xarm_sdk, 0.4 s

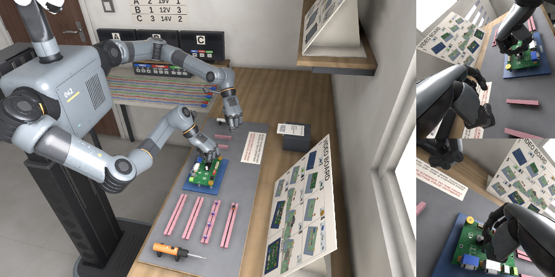R 480 146 864, 0 0 -100, 97 -26 0, 0, tips 16 41 106, 24 49 108, 6 45 63, -14 42 57. L 537 312 913, 0 0 -100, -55 83 0, 16, tips 17 -23 108, 26 -69 109, 6 -44 75, -13 -40 66. Base. Camera 752 -691 1653, -24 75 -61, 96 26 -6
right.set_servo_cartesian([479.9, 146.4, 864.2, 180.0, -0.1, 74.8])
right.set_gripper_position(0)
right.move_thumb(16.0, 41.4, 106.1)
right.move_index(24.1, 49.1, 107.7)
right.move_middle(5.6, 44.7, 63.5)
right.move_ring(-13.5, 42.5, 56.6)
left.set_servo_cartesian([536.7, 311.9, 913.5, -179.8, -0.2, -146.3])
left.set_gripper_position(145)
left.move_thumb(17.2, -23.3, 107.7)
left.move_index(25.9, -68.6, 109.4)
left.move_middle(5.6, -43.8, 74.8)
left.move_ring(-13.1, -40.2, 66.3)
base.move(0.0, 0.0, 0.0)

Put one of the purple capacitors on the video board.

right.set_servo_cartesian([485.5, 120.5, 872.8, 180.0, -0.1, 77.1])
right.move_thumb(17.5, 42.9, 104.6)
right.move_index(24.1, 49.1, 105.8)
right.move_middle(5.6, 45.0, 64.8)
right.move_ring(-13.6, 42.7, 57.9)
left.set_servo_cartesian([536.6, 312.1, 913.4, -179.8, -0.2, -146.3])
left.set_gripper_position(142)
left.move_thumb(17.2, -24.0, 107.2)
left.move_index(26.3, -68.9, 109.3)
left.move_middle(5.6, -43.9, 74.1)
left.move_ring(-13.3, -39.9, 66.2)
